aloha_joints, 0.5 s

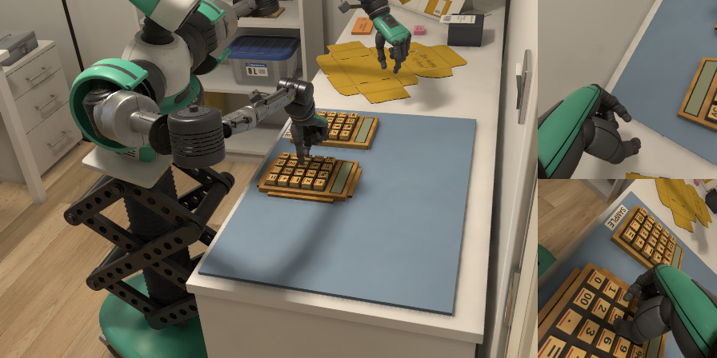R joints 113 33 -103 114 100 -52 -12, 407 34 57, 1 -15 -99, 0 99 -15, 17, tips 15 24 125, 15 68 125, 7 44 74, -10 40 66, -22 39 60. L joints 105 80 -82 93 105 -65 -23, 556 384 144, -1 0 -100, -82 57 1, 15, tips 15 -26 124, 15 -68 126, 6 -43 74, -10 -41 65, -21 -39 60. Torso joints 156. Base. Camera 803 -1206 844, -31 78 -55, 95 31 -9
[1.834, 1.389, -1.437, 1.626, 1.826, -1.137, -0.406, 0.16, 0.015, -0.026, 0.124, 0.015, -0.068, 0.126, 0.006, -0.043, 0.074, -0.010, -0.041, 0.065, -0.021, -0.039, 0.060, 1.979, 0.568, -1.791, 1.993, 1.738, -0.906, -0.209, 0.18, 0.015, 0.024, 0.125, 0.015, 0.068, 0.125, 0.007, 0.044, 0.074, -0.010, 0.040, 0.066, -0.022, 0.039, 0.060, 0.156, 0.000, 0.000, 0.000]

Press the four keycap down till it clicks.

[1.836, 1.389, -1.436, 1.626, 1.826, -1.139, -0.405, 0.15, 0.015, -0.026, 0.124, 0.015, -0.069, 0.125, 0.006, -0.043, 0.074, -0.010, -0.041, 0.065, -0.021, -0.039, 0.060, 2.025, 0.556, -1.783, 1.990, 1.782, -0.935, -0.203, 0.20, 0.015, 0.024, 0.124, 0.015, 0.070, 0.126, 0.007, 0.044, 0.074, -0.010, 0.040, 0.066, -0.021, 0.039, 0.060, 0.156, 0.000, 0.000, 0.000]
